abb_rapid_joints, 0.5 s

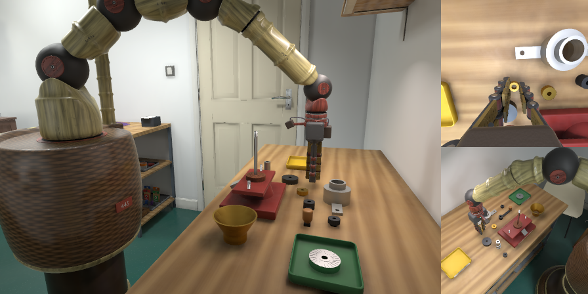R joints -30 48 26 59 0 48 26, 663 372 41, 0 0 -100, 7 -100 0, 18. Torso joints 263. Base. Camera 755 -520 346, -42 88 -23, 91 42 -3
MoveAbsJ [-30.4,47.6,25.6,58.7,0.1,47.6,26.1], vmax, fine, tool0;
g_MoveTo 18.2;
Set_torso [263.3];
Set_base [0.0,0.0,0.0];

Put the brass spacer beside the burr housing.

MoveAbsJ [-30.3,49.0,26.1,58.2,0.0,46.0,26.1], vmax, fine, tool0;
g_MoveTo 35.3;
Set_base [-0.2,0.1,0.0];
